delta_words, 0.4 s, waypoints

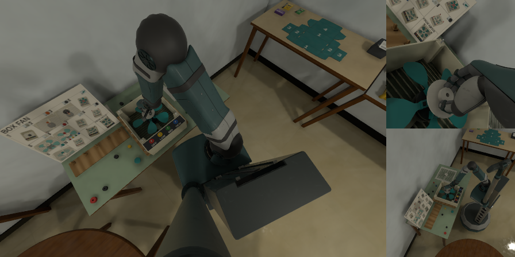R -284 709 386, 0 100 0, -82 0 58, 25, tips 15 26 124, 24 66 125, 6 67 125. Base. Camera 1573, 0 93 36, 100 0 0

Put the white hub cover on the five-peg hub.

R right 1 down 9 close 15t502514497i499494499m500494498 B500500500
